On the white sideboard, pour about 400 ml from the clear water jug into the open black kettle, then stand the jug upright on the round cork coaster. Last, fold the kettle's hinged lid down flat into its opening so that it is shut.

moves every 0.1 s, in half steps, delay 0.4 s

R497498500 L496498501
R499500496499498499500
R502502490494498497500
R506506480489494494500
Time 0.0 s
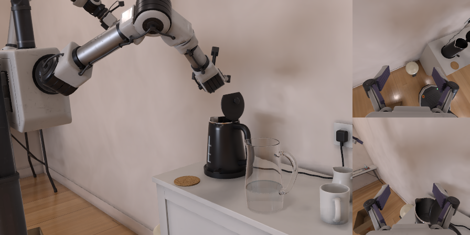C511 R527536628506507600599515493096e484480529 L441495743567573513519500402096e343429692

R512510469480490491500 L496500498
R518514455473486487500
R524516447468484484460
R526518443467482482460
R529516440465482483460
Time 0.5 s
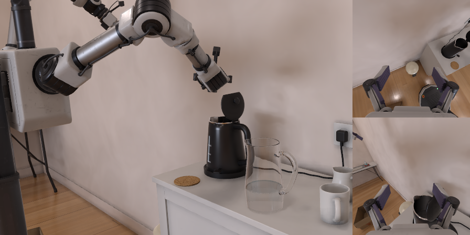C511 R529537625504512599599512495096e483481528 L441495743567573513519500402096e343429692

R529512440464482485466
R529506440462482483500
R527502441462482483500
R527498441464482485500
R529496440464482485500
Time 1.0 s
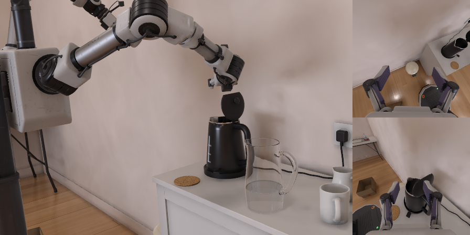C511 R536542611494538592600499507050e482482523 L441495743567573513519500402096e343429692

R527494438464482485500
R527494438462482483500
R527494438464482485500
R530494439464480485500
R529498440464480485500
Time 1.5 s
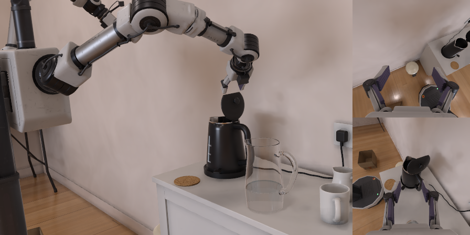C511 R544542595488565575597490524051e482479527 L441495743567573513519501402096e343429692

R529502440462482483500
R529508440464482482500
R529514440464482482500
R529522440464480482500
R529532440464480482500
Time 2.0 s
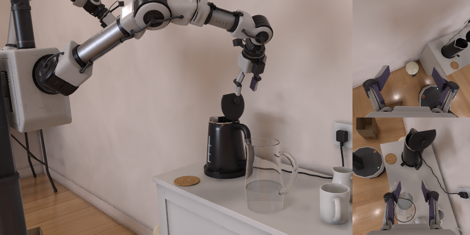C511 R552542580488586550590488542051e484476534 L441495743567573513519501402096e343429692

R528540443465482481500
R528552443465482481500
R528560443465482481500
R527570444467480479500
R528578446467480479500
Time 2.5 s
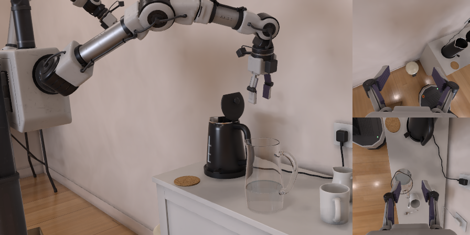C511 R561548564497598522581490558051e486477539 L441495743567573513519501402096e343429692

R525580448469482479500
R525576454471486481500
R518558467478488482500
R509540478483490488500
R503520489 L496498501
